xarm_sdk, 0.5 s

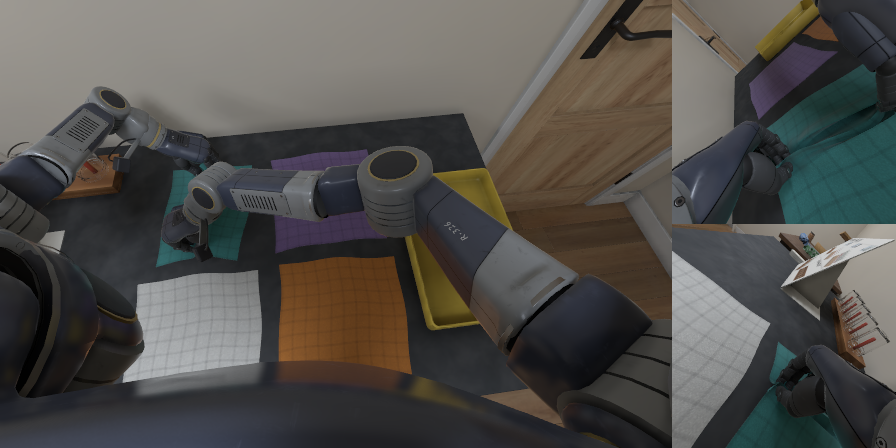R 313 344 15, 0 1 -100, -18 98 1, 0, tips 16 45 121, 20 58 126, 4 56 124, -13 54 122, -27 56 109. L 502 379 15, 0 -1 -100, -19 98 -1, 0, tips 17 -45 121, 21 -58 125, 4 -60 124, -13 -56 122, -28 -57 109. Base. Head 6 64. Camera 94 9 652, 43 4 -90, 10 -99 0
right.set_servo_cartesian([312.5, 344.2, 15.5, 179.6, 0.1, -169.4])
right.set_gripper_position(0)
right.move_thumb(15.7, 45.0, 121.5)
right.move_index(20.4, 58.4, 125.6)
right.move_middle(4.0, 56.1, 124.2)
right.move_ring(-12.6, 53.6, 121.8)
right.move_little(-27.2, 55.7, 109.1)
left.set_servo_cartesian([502.1, 378.8, 14.8, -179.7, 0.1, -169.3])
left.set_gripper_position(0)
left.move_thumb(16.8, -44.5, 121.1)
left.move_index(21.3, -58.3, 124.9)
left.move_middle(3.8, -59.8, 124.5)
left.move_ring(-12.5, -55.6, 122.1)
left.move_little(-27.8, -57.4, 109.4)
base.move(0.0, 0.0, 0.0)
head.move(5.8, 64.2)

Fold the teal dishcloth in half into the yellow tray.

right.set_servo_cartesian([313.0, 343.4, 28.5, 179.9, 0.1, -169.3])
right.set_gripper_position(1)
right.move_thumb(16.8, 56.4, 117.1)
right.move_index(20.4, 46.1, 121.6)
right.move_middle(4.1, 52.8, 123.2)
right.move_ring(-12.6, 50.9, 121.8)
right.move_little(-27.3, 53.5, 109.2)
left.set_servo_cartesian([500.9, 379.2, 27.9, -180.2, 0.0, -169.3])
left.move_thumb(16.7, -53.9, 117.0)
left.move_index(20.7, -48.7, 121.6)
left.move_middle(4.0, -56.5, 123.2)
left.move_ring(-12.5, -55.7, 121.9)
left.move_little(-27.9, -56.4, 109.4)
base.move(0.0, -0.1, 0.0)
head.move(5.8, 64.1)
